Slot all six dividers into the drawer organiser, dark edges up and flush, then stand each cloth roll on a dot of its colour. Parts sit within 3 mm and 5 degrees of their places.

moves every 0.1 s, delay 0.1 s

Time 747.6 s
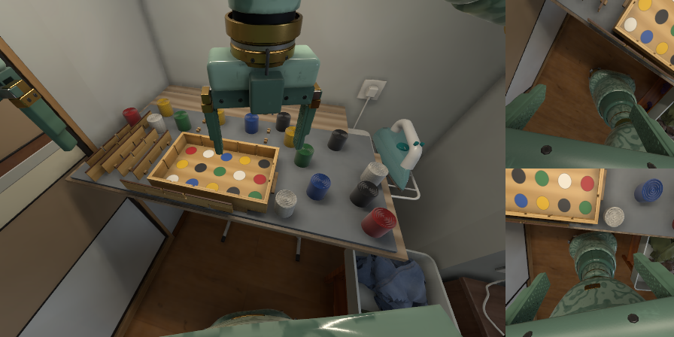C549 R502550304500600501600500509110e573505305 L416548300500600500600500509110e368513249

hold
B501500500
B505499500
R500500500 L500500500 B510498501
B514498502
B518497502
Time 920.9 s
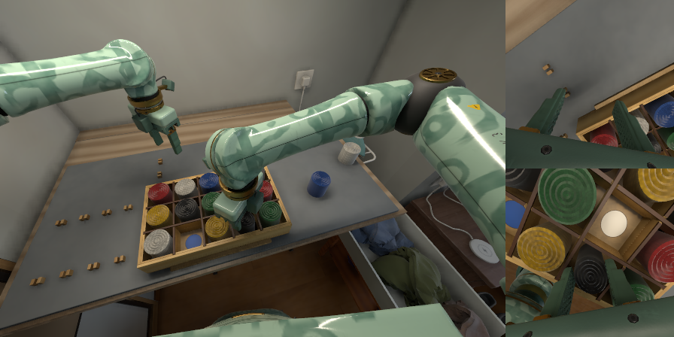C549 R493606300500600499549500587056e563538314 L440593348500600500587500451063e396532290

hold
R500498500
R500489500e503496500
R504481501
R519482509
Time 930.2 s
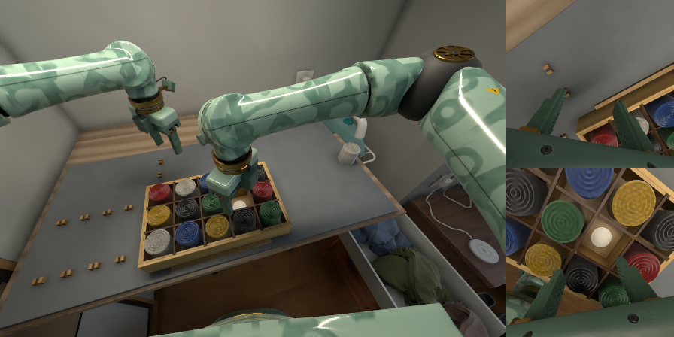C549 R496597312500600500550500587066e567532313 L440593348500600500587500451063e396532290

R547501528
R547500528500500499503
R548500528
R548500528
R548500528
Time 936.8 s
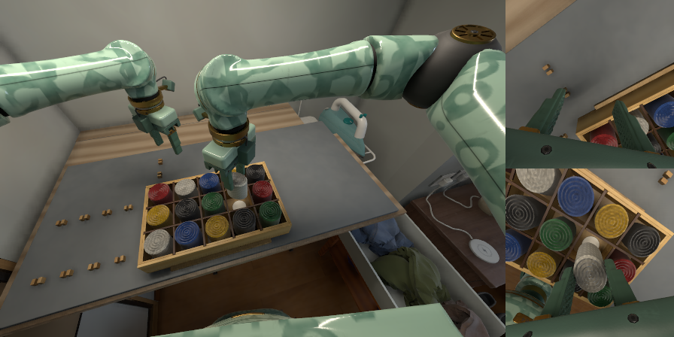C549 R489588316500600500550501587039e561526313 L440593348500600500587500451063e396532290

hold
R501499500
hold
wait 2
R500507499
R500515499500500499500
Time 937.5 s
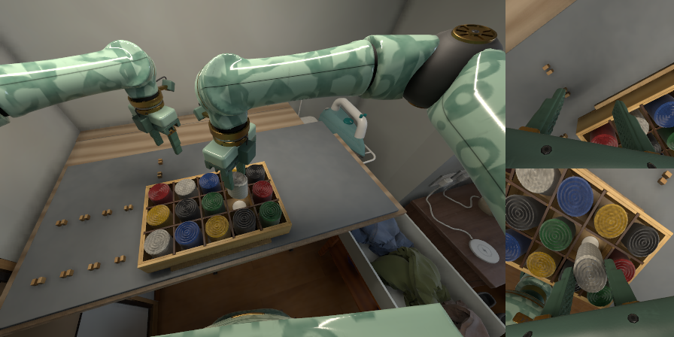C549 R489588317500600500550500587039e561526313 L440593348500600500587500451063e396532290

R500522499
R500526499
R500527499
R500524500
R500517500
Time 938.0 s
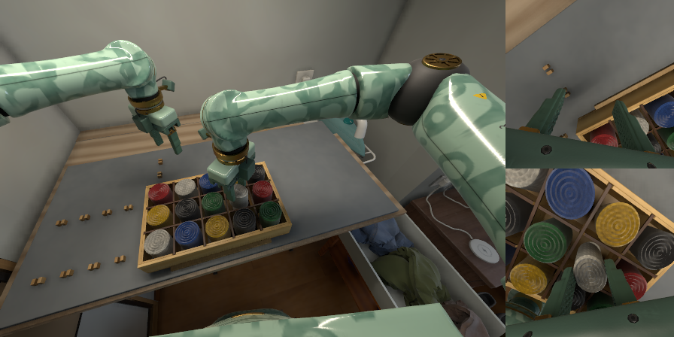C549 R489602316501600499550500587039e559535314 L440593348500600500587500451063e396532290

R500510499
R500504499
R500502499
hold
hold
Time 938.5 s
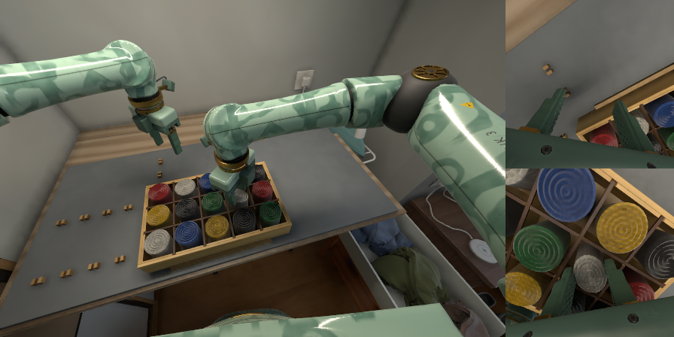C549 R489605316501600500550500587039e559537314 L440593348500600500587500451063e396532290

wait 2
R500500500500500500524
hold
R500500499
hold
R501493499
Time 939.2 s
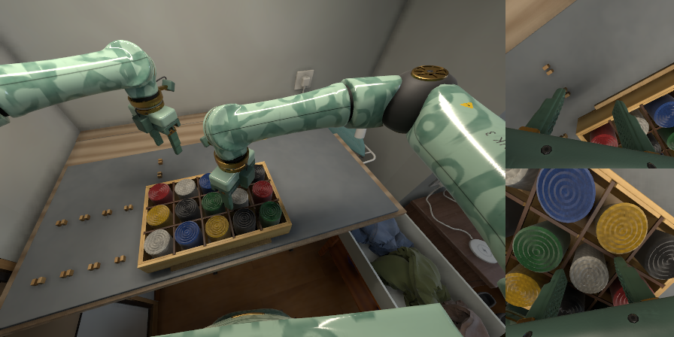C549 R489606316501600500550500587063e559537314 L440593348500600500587500451063e396532290

R502481500
R509469504
R521462509
R535465514500500500504
R545474518
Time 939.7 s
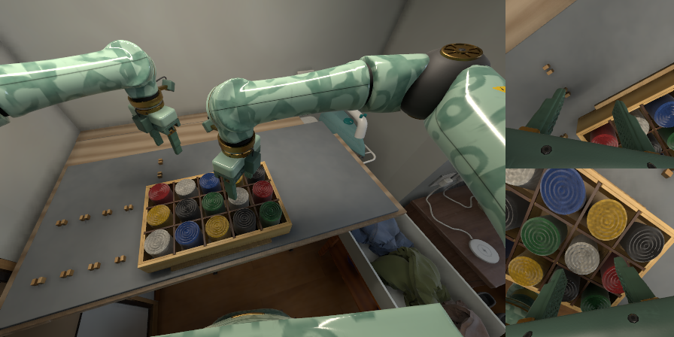C549 R496592319500600500550500587063e569527312 L440593348500600500587500451063e396532290

R550484520499500500506
R552491521
R553495522
R554498522e542510484
R548500519e534509485
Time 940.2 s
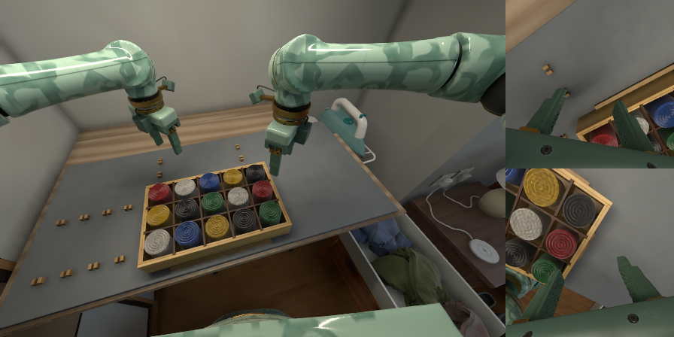C549 R523585330500600499550501587071e593528305 L440593348500600500587500451063e396532290

R537500515501500500500e524507488
R524500509e515504492
R511500504500500499500
hold
hold
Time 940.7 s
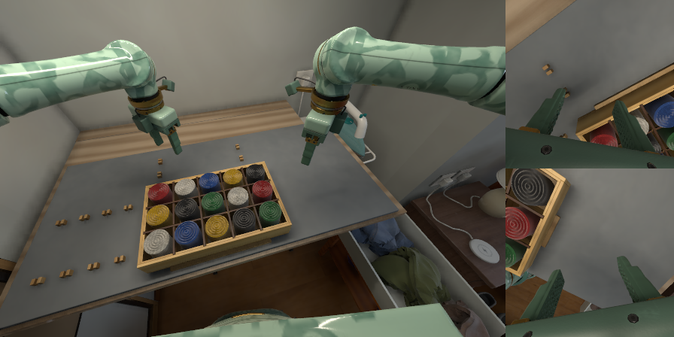C549 R537585336500600500549500587071e600529302 L440593348500600500587500451063e396532290

hold
R500500499
hold
R499500499
hold
R500500499
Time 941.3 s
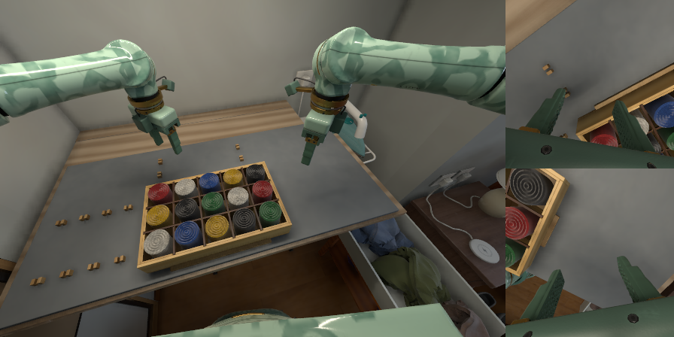C549 R537585336500600500550500587071e600529302 L440593348500600500587500451063e396532290

hold
hold
hold
hold
hold
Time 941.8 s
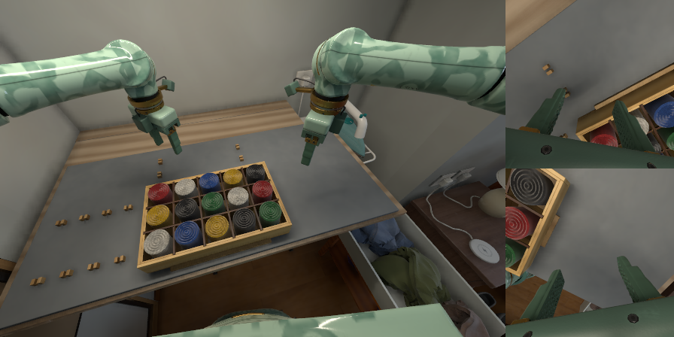C549 R537585336500600500550500587071e600529302 L440593348500600500587500451063e396532290

hold
hold
hold
hold
hold
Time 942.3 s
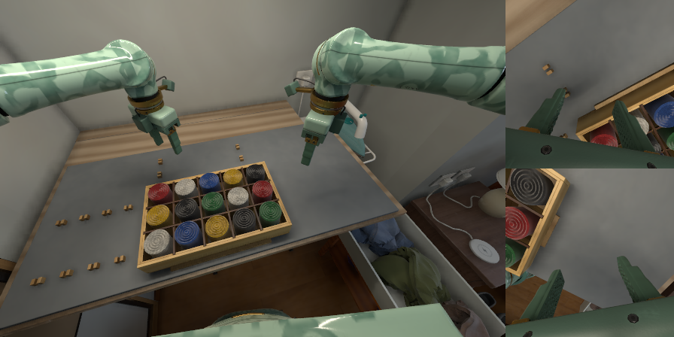C549 R537585336500600500550500587071e600529302 L440593348500600500587500451063e396532290

done
